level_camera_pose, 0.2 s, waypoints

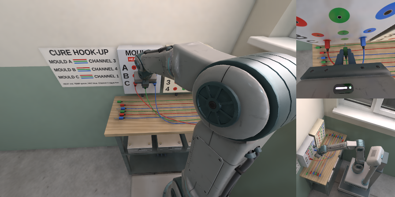R -17 367 539, -3 87 49, 100 0 5, 13. Base. Camera 539, 0 65 76, 100 0 0
R496592385497587549600500505013 B500500500

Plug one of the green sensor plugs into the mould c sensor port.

R496592390497587549600500507000
